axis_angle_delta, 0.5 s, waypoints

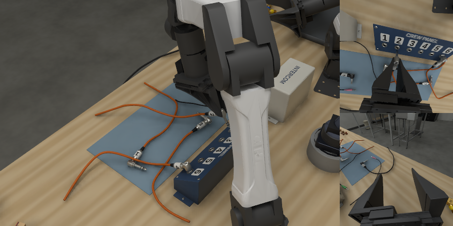R 291 -350 119, 80 48 -36, 55 -82 13, 75. L 238 74 96, -27 6 -96, 19 98 1, 13. Camera -7 691 724, 38 -61 -69, -87 -50 -3

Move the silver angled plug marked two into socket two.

left position: -0.9 0.1 -1.3; rotation: 0.32 0.94 0.14 1.0; gripper: 0.3
